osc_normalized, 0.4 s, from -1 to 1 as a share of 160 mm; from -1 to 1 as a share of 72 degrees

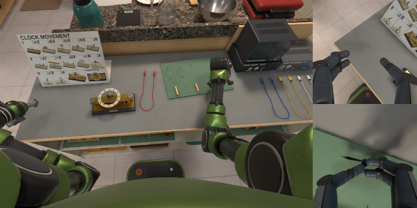R 577 -391 39, 0 0 -100, -52 86 0, 0, tips 0 -9 129, 12 12 132, -12 5 129. L 388 535 215, 39 38 -84, 70 -71 0, 67, tips 0 43 145, 12 -41 147, -12 -41 147. Base. Camera 95 -4 802, 44 -3 -90, -7 -100 0

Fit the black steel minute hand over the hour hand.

[0.003, 0.017, 0.032, 0.005, -0.020, 0.021, 1.00, 0.000, 0.007, -0.005, 0.000, 0.000, 0.000, 0.000, -0.008, -0.005, 0.000, 0.000, 0.000, 0.000, 0.000, 0.000, -0.05, 0.000, 0.000, 0.000, 0.000, 0.000, 0.000, 0.000, 0.000, 0.000, 0.000, 0.000, 0.000]
